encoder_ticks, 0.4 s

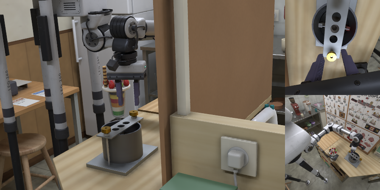R joints 1 95 80 103 82 99 154, 544 -390 168, 0 1 -100, -98 -21 0, 39. Torso joints 663. Base. Camera 1065 -1463 551, -39 87 -29, 92 39 -6
2054,3131,2957,3215,2986,3173,3798,39,663,0,0,2048

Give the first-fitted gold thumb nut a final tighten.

2204,3164,2977,3045,2977,3173,3618,39,663,0,0,2048
